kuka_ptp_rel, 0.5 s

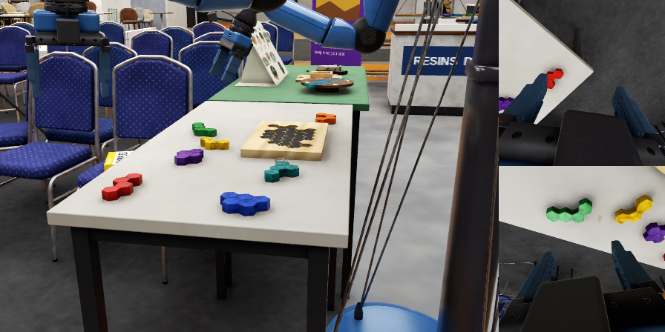R joints -7 10 104 9 -90 149, 566 -119 174, 39 20 -90, -63 77 -10, 81. L joints 31 46 61 3 -104 95, 609 526 239, 7 -1 -100, 81 59 5, 94. Torso joints 816. Base. Camera 107 1252 379, 25 -92 -31, -96 -26 -1

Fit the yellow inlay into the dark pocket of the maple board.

R: PTP_REL {A1 -11.99, A2 0.72, A3 -14.22, A4 0.24, A5 17.65, A6 8.72}
L: PTP_REL {A1 0.02, A2 -0.08, A3 0.19, A4 0.01, A5 -0.10, A6 -0.01}
